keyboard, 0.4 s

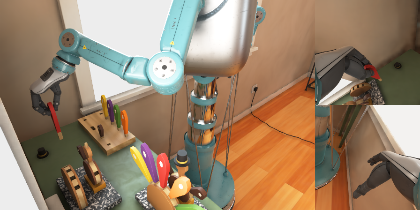R 296 644 1246, 0 100 0, -100 0 5, 96, tips 15 -12 123, 21 106 124, 4 106 125. L -344 351 595, -9 99 8, 76 2 65, 7, tips 15 -33 125, 21 -55 126, 4 -56 125. Base. Camera 1336, -1 50 86, 100 2 0

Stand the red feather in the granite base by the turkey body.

L> d38 r14 s88 x7
